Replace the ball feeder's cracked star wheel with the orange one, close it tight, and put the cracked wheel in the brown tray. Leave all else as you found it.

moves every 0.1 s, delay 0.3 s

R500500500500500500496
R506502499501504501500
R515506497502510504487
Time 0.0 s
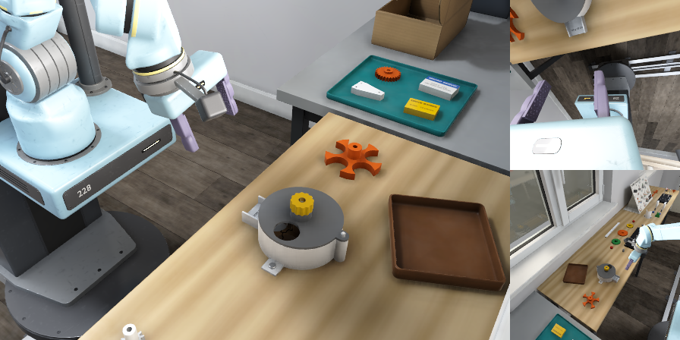C540 R480595372525597502439517422072e425506430

R528510495503517507500
R541513493504525509487
R543515493503526509500
R534513493502522508500e546523502
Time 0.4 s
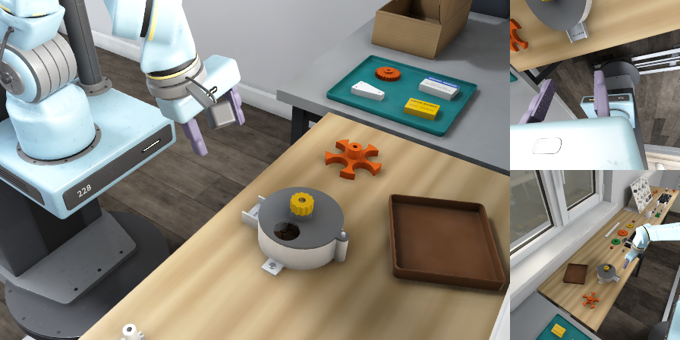C540 R483596371522597502434516427061e429507429

R527510494501519506500e543524507
R526511495501518506495e545528512
R523513496500518506500e549534518
R519513497500516506500e547537521
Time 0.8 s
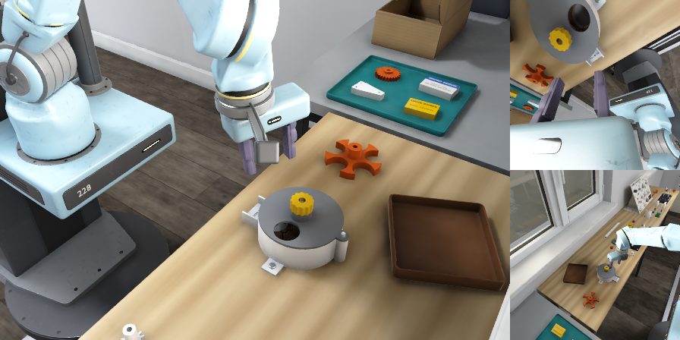C540 R501602368509600501409508459048e449517427

R511508499500510503500e530526514
R504503499
R499499499499501500500
hold
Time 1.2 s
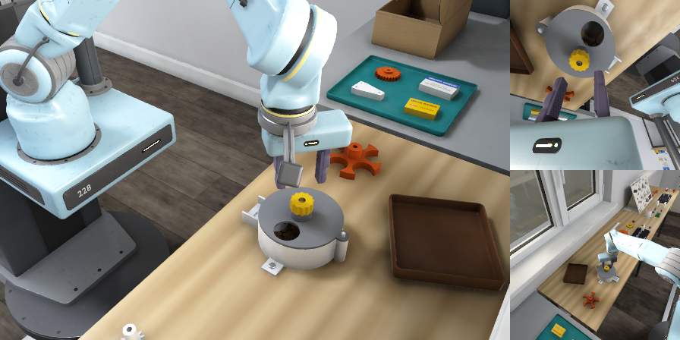C540 R510607366500600500401500483043e469531434

hold
R499508498e506506500
R500515496500500500496e512513501
R501519497e515517503
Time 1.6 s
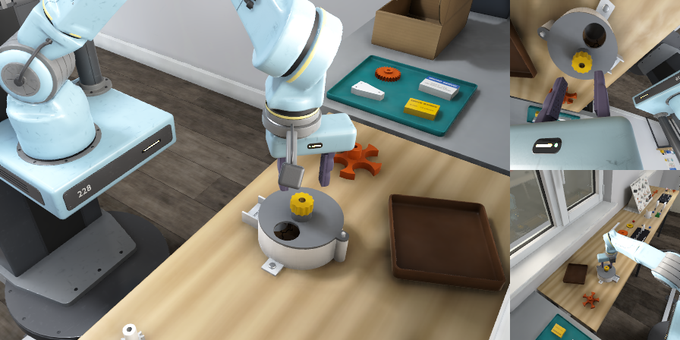C540 R511607366500600500401500485043e472534436

R502517499e515517505
R503511500e512513505
R503505501e508509503
R502502501e504505502
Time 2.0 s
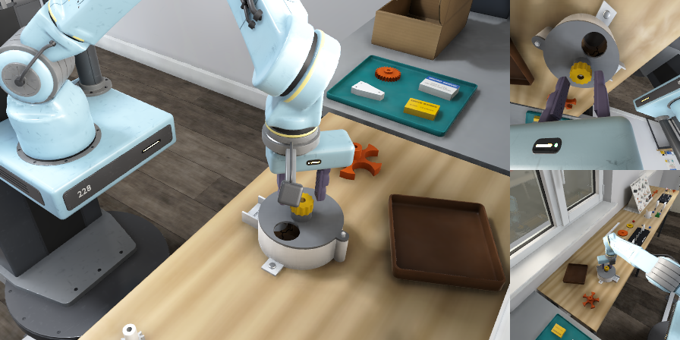C540 R510613365500600500401500485039e476538436

hold
hold
R500500500500500500482
hold
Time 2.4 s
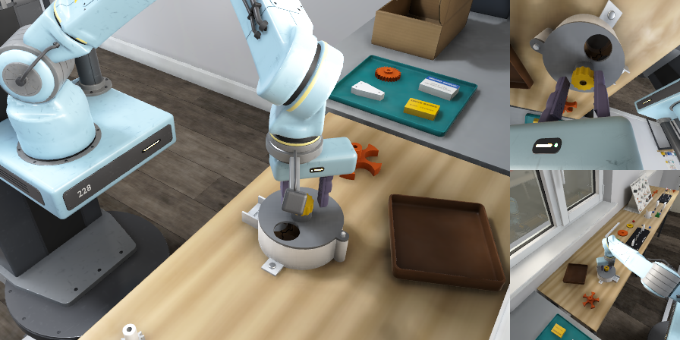C540 R512616365500600500401500485039e480542438

hold
hold
hold
hold
hold
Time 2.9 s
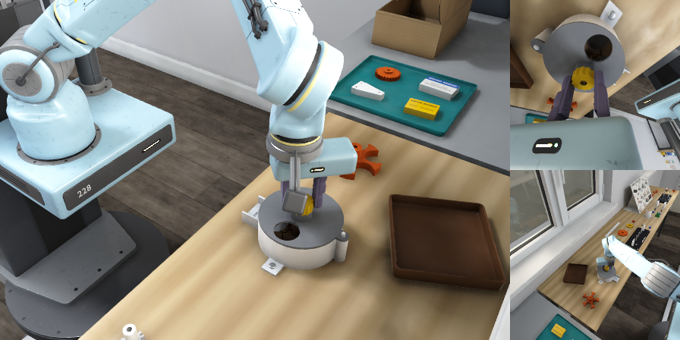C540 R512616365500600500401500485030e480543438

hold
R500499497500483500500e501502498
R501499495500464500500
R502499494500451500500
R504499494500445500500
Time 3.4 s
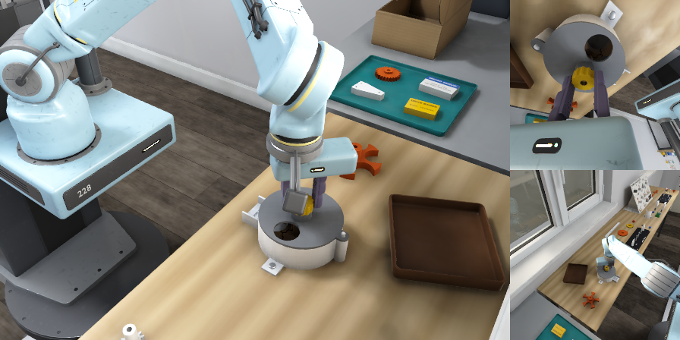C540 R512616365500600500402500482030e480543438

R505499495500443500500
R507499496500442500500
R507499498500442500500
R508499500500442500500
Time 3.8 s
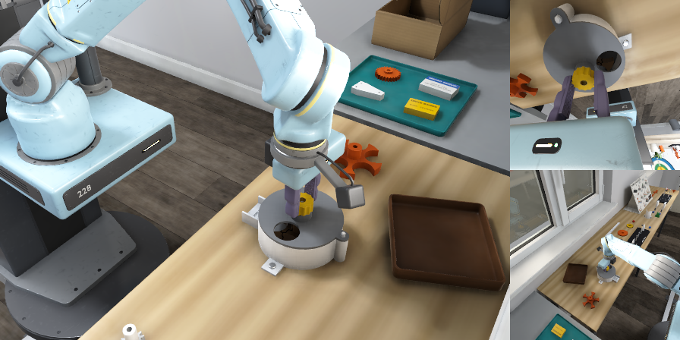C540 R513616363500600500441500420030e477539432

R508499502500441500500
R507499503500442500500
R506499505500443500500
R505499506500443500500
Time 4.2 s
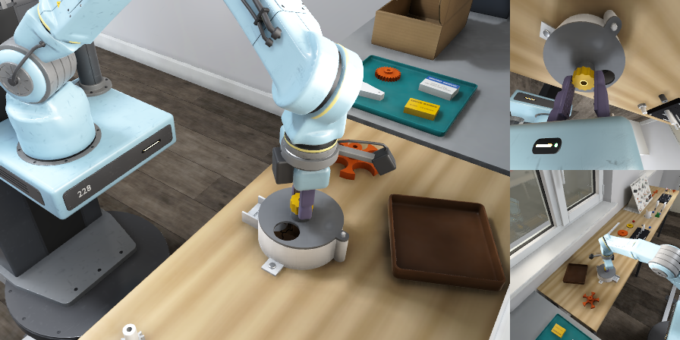C540 R516616362500600500525500403030e471535425

R504499507500442500500
R502499508500442500500
R500499509500442500500
R499499509500442500500
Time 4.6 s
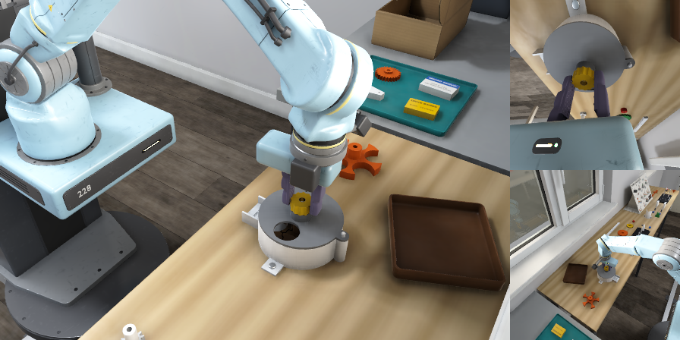C540 R519616364500600500590500457030e466533419

R497499508500442500500
R495499507500443500500
R494499506500443501500
R493499505500443501500
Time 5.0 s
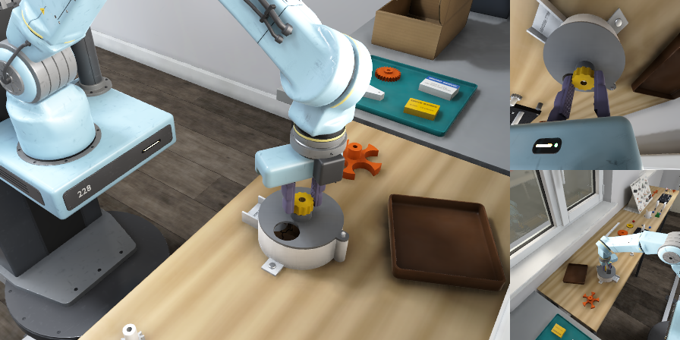C540 R519616367500600500590500543030e461530414

R492499503500443501500
R492499501500445501500
R492499500500445501500
R492499498500445501500
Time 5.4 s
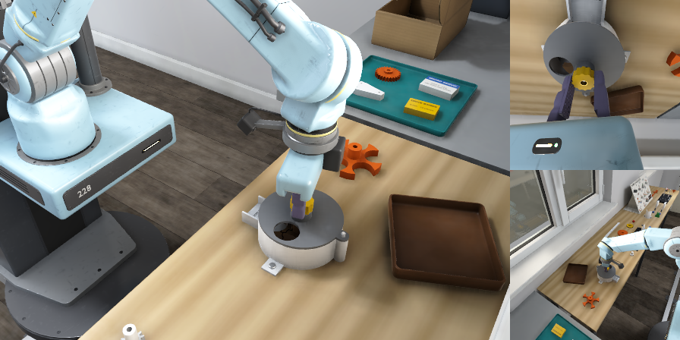C540 R517616369500600500524500597030e455528409

R493499497500446501500
R494499495500447500500
R495499495500448500500
R497499494500448500500
